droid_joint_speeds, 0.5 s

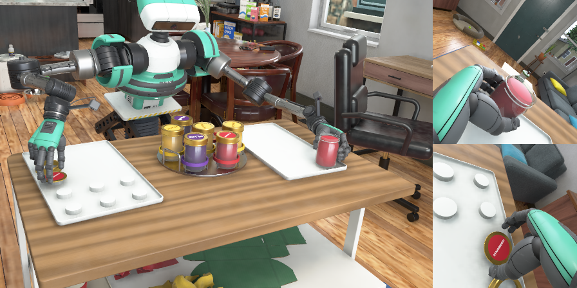R joints 139 96 -117 99 58 -71 53, 511 -586 36, 0 -1 -100, 70 -71 1, 72, tips 15 3 125, 24 90 125, 6 91 125, -10 40 66, -22 39 60. L joints 76 26 -43 50 97 -21 31, 839 155 58, 40 -88 -25, -91 -42 0, 59, tips 16 -10 125, 21 -84 125, 4 -85 125, -12 -84 121, -27 -81 109. Torso joints 119. Base. Camera 1612 -965 580, -70 60 -37, 63 77 6

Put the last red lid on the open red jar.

[-0.03, 0.00, -0.01, 0.00, -0.01, 0.03, 0.02, 0.25, 0.000, 0.000, 0.000, 0.000, -0.003, 0.001, 0.000, -0.003, 0.000, 0.000, 0.000, 0.000, 0.000, 0.000, 0.000, 0.00, 0.00, 0.00, 0.00, 0.00, 0.00, 0.00, 0.53, -0.003, 0.000, 0.000, 0.000, 0.000, 0.000, 0.000, 0.000, 0.000, 0.000, 0.000, 0.000, 0.000, 0.000, 0.000, 0.000, 0.000, 0.000, 0.000]
